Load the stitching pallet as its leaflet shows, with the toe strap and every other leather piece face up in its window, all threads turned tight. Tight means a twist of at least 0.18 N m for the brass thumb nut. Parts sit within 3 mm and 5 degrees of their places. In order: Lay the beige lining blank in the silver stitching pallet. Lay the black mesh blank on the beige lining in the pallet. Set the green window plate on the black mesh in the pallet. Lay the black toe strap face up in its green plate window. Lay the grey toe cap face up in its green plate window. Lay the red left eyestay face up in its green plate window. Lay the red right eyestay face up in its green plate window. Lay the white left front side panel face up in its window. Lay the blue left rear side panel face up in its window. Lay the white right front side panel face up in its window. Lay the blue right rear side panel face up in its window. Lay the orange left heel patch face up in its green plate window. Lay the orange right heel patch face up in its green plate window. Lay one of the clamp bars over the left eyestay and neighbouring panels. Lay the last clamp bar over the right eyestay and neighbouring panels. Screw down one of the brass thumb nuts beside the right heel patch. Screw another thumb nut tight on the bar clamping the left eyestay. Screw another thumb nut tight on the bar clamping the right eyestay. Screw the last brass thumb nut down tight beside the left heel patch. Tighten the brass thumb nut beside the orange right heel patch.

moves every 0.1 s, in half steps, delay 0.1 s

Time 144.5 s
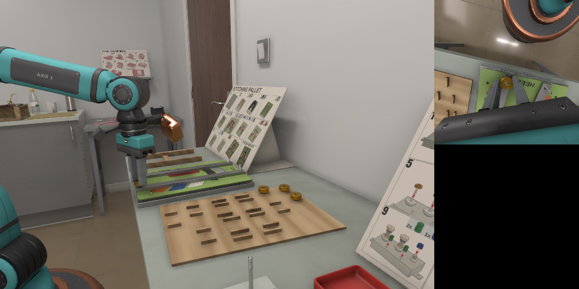C514 R445568424500600500434500575026

R499502498499640498500
R499502498499640498500
R499502498499638498500
R499502498499638498500
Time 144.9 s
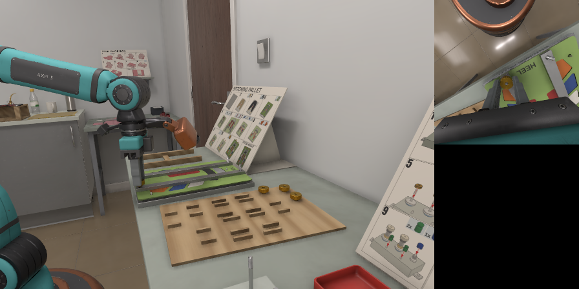C514 R445568424499600500507500600026

R499502498499638498500
R499502498500640500500
R499502498500640500500
R499502498498640501500
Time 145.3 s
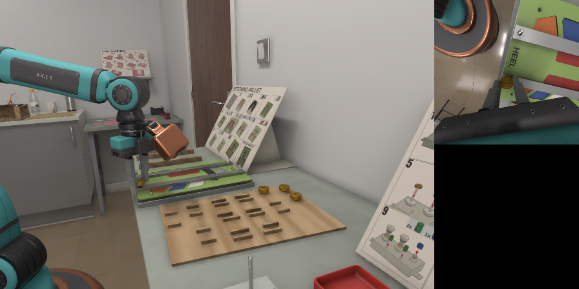C514 R445568424500600500575500566026

R499502498498640501500
R499502498498638501500
R499502498500638500500
R499502498500638500500
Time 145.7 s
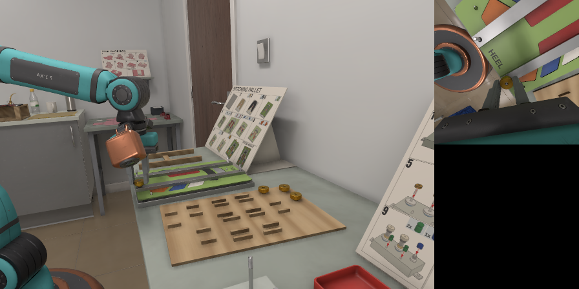C514 R445568424500600500600500494026

R499502498500640500500
R499502498501640502500
R499502498501640502500
R499502498501632502500
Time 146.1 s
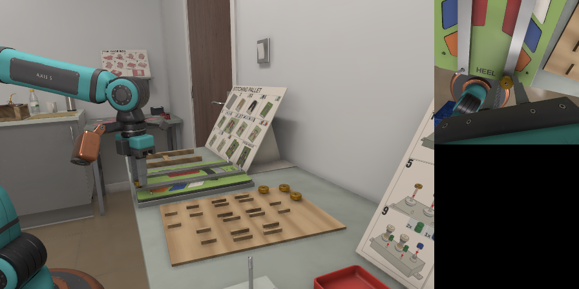C514 R445568424500600500566500425026

R499502498500596500500
hold
hold
hold
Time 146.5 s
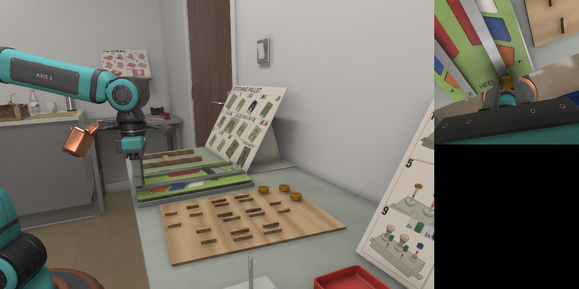C514 R445568424500600500513500401026

hold
hold
R499502498500456500510
R499502498500408500506
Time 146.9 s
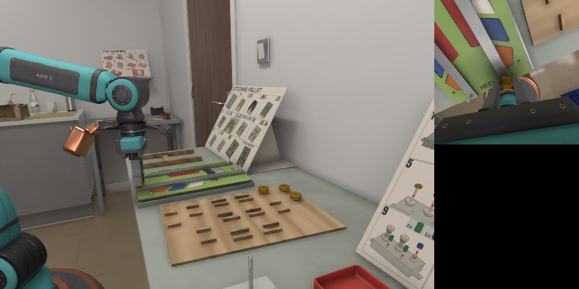C514 R445568424500600500512500401026

R499500498500372500500
R497496500500358500500
R497496500500356500500
R497498500500354500500
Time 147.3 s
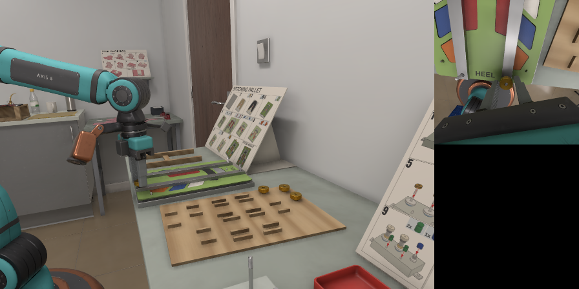C514 R445568424500600501572501431032

R497498500500354500500
R497498500499354498500
R497496500499354498500
R497496500499354498500
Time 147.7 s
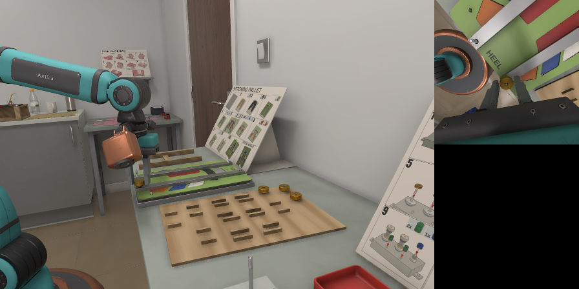C514 R445568424499600500600501506032

R497496500500354500500
R499498498502354499500
R499498498502354499500
R499498498502354499500
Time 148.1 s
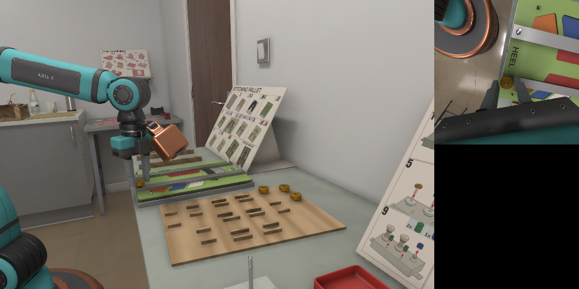C514 R445568424499600499562501578032

R497498500500354500500
R497498500500356500500
R497498500500356500500
R499496498503354500500
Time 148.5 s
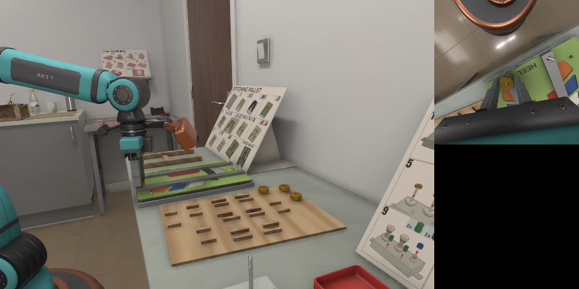C514 R445568424500600499485501599032

R499496498503354500500
R499496498501354502500
R497498500500354500500
R498498501500354500500
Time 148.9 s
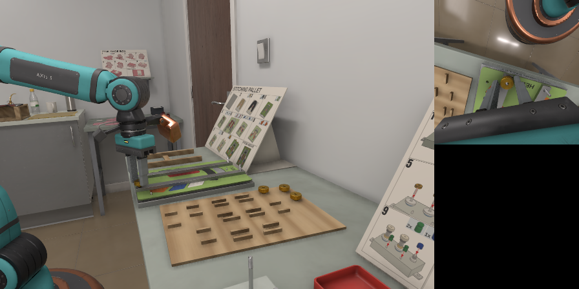C514 R445568424500600500417500555032

R498498501500354500500
R500498500501362502500
R499498498501400502500
hold
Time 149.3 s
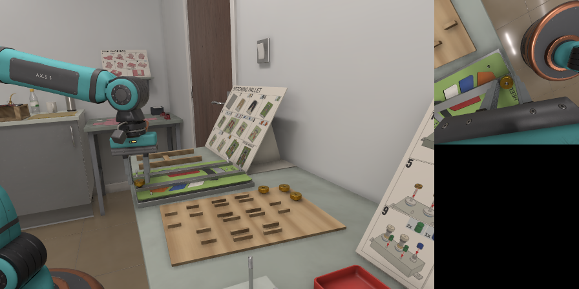C514 R445568424501600500402501478032

R497498500500480500500
hold
hold
hold
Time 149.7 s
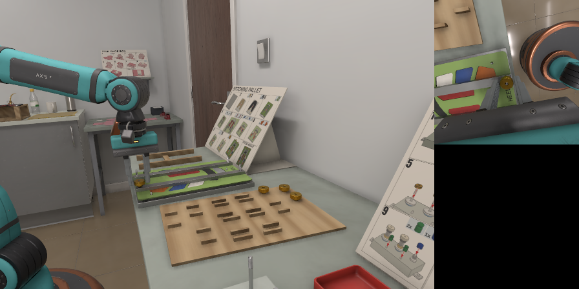C514 R445568424500600500407500463032

R499498498500542500489
R499498498500586500500
R499498498500618500500
R499498498500630500500
